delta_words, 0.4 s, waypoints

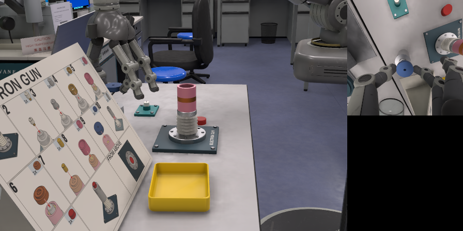R -154 286 1016, 1 100 0, 86 -1 -50, 40, tips 0 -34 175, 30 97 175, 0 30 178, -30 95 176. Camera 427, -1 34 94, 100 2 0

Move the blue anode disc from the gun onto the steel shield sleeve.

R left 7 down 21 away 1 tipleft 1 close 15t500506499i500498501m500490498r500499500
